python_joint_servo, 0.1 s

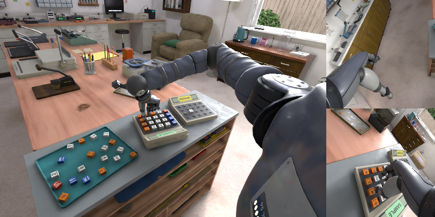R joints 93 76 -110 109 60 -101 136, 423 -498 75, 0 0 -100, -19 -98 0, 13, tips 15 27 125, 15 67 125, 6 44 74, -10 40 66, -22 39 60. L joints 88 52 -61 120 68 -98 61, 503 197 294, 0 0 -100, -100 0 0, 96, tips 15 12 123, 21 -106 124, 4 -106 125, -13 -107 122, -28 -104 102. Torso joints 618. Base. Camera 255 123 534, 13 -83 -55, -98 -19 6
right.servo_j([1.627, 1.320, -1.918, 1.894, 1.040, -1.759, 2.368])
right.gripper.move(0.013)
right.move_thumb(0.015, 0.027, 0.125)
right.move_index(0.015, 0.067, 0.125)
right.move_middle(0.006, 0.044, 0.074)
right.move_ring(-0.010, 0.040, 0.066)
right.move_little(-0.022, 0.039, 0.060)
left.servo_j([1.530, 0.899, -1.069, 2.100, 1.185, -1.715, 1.065])
left.gripper.move(0.096)
left.move_thumb(0.015, 0.012, 0.123)
left.move_index(0.021, -0.106, 0.124)
left.move_middle(0.004, -0.106, 0.125)
left.move_ring(-0.013, -0.107, 0.122)
left.move_little(-0.028, -0.104, 0.102)
torso.move(0.618)
base.move(0.000, 0.000, 0.000)

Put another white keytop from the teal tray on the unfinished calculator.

right.servo_j([1.643, 1.201, -1.931, 1.840, 1.035, -1.718, 2.305])
right.move_little(-0.021, 0.039, 0.060)
left.servo_j([1.533, 0.898, -1.067, 2.096, 1.188, -1.717, 1.063])
torso.move(0.617)
